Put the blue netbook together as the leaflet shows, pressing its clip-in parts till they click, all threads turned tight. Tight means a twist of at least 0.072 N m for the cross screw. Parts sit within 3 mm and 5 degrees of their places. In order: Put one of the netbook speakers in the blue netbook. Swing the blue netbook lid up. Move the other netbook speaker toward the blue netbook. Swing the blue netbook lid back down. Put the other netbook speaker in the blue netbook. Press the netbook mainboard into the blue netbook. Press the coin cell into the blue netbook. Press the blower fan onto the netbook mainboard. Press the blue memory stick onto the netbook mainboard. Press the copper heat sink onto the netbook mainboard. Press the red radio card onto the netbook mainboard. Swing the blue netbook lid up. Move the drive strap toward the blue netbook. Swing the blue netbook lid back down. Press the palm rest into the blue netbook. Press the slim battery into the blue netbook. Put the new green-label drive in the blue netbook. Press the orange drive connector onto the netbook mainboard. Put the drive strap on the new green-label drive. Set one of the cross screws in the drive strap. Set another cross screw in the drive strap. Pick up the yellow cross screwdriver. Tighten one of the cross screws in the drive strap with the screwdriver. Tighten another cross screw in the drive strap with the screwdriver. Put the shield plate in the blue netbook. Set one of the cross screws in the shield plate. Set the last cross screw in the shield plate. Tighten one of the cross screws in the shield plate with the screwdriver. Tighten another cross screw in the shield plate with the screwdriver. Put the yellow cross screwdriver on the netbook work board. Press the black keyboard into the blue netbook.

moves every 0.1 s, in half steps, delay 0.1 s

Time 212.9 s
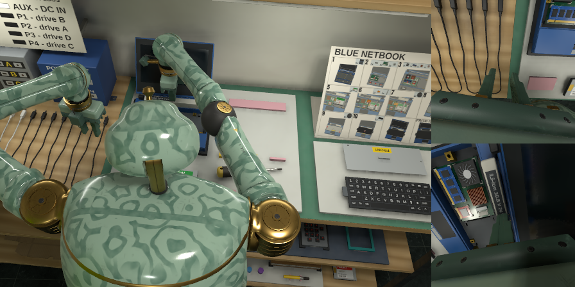C553 R470736471500600500507500600000e507687409 L415724424501600501597499475029e351681388

R500502500
R500504500
R499506498
R499510498
R499512498
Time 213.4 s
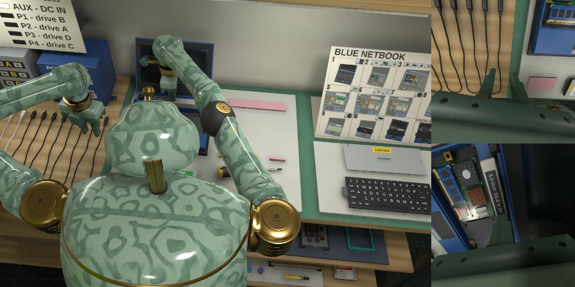C553 R470737471500600501507499600000e507687409 L415724424501600501597499475029e351681388

R500514500
R500512500
R499512498
R499516498
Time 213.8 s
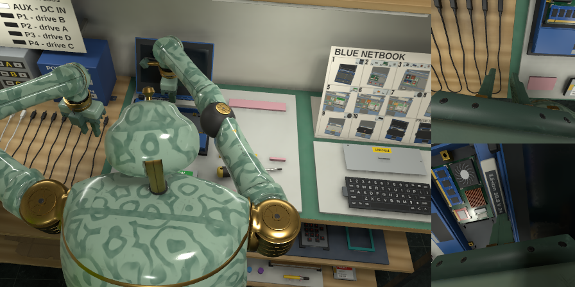C553 R470739471500600501507499600000e506688409 L415724423501600501597499475029e351680388

R499520498
R499520498
R499518498
R499522498
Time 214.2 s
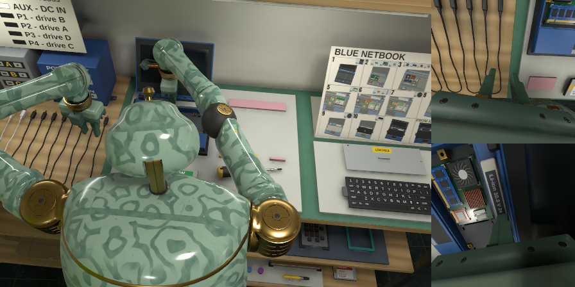C553 R470740471500600501507499600000e507689409 L415724423501600501597499475029e351681388

R500500500500500500500
R500500500498500501500
hold
hold
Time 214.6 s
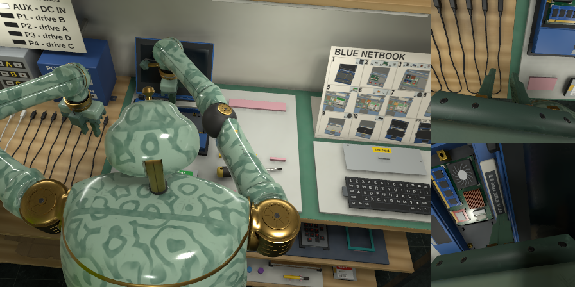C553 R469740472500600501507499600000e507689409 L415724424501600501597499475029e351681389

hold
hold
R501498497
R501496497
